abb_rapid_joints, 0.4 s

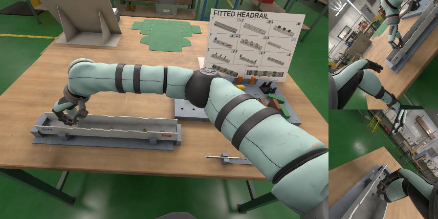R joints 88 17 -70 72 97 -62 17, 515 149 41, -1 0 -100, 33 94 -1, 4, tips 13 32 104, 20 48 105, 5 49 105. L joints 59 113 -54 128 109 -47 26, 423 338 132, 0 0 -100, -90 43 0, 81, tips 13 10 103, 18 -89 104, 3 -90 105. Torso joints 229. Base. Head -18 42. Camera 146 -23 465, 61 -23 -76, -30 -95 5
T_ROB_R: MoveAbsJ [88.4,17.2,-69.5,71.6,96.6,-62.2,17.2], vmax, fine, tool0;
T_ROB_R: g_MoveTo 3.6;
T_ROB_R: Set_thumb [12.7,32.0,104.1];
T_ROB_R: Set_index [20.4,47.6,105.1];
T_ROB_R: Set_middle [5.1,48.8,105.3];
T_ROB_L: MoveAbsJ [59.3,112.6,-53.6,127.9,109.2,-46.8,25.5], vmax, fine, tool0;
T_ROB_L: g_MoveTo 80.6;
T_ROB_L: Set_thumb [12.7,10.4,103.3];
T_ROB_L: Set_index [17.8,-89.0,104.3];
T_ROB_L: Set_middle [3.5,-89.5,105.3];
Set_torso [229.1];
Set_base [0.0,0.0,0.0];
Set_head [-17.9,41.8];

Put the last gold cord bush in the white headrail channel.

T_ROB_R: MoveAbsJ [87.1,16.9,-69.8,71.3,95.1,-61.0,16.6], vmax, fine, tool0;
T_ROB_R: g_MoveTo 0.0;
T_ROB_R: Set_thumb [12.7,39.0,102.2];
T_ROB_R: Set_index [19.4,44.6,104.1];
T_ROB_R: Set_middle [5.1,43.8,103.3];
T_ROB_L: MoveAbsJ [59.3,112.6,-53.6,127.9,109.3,-46.7,25.3], vmax, fine, tool0;
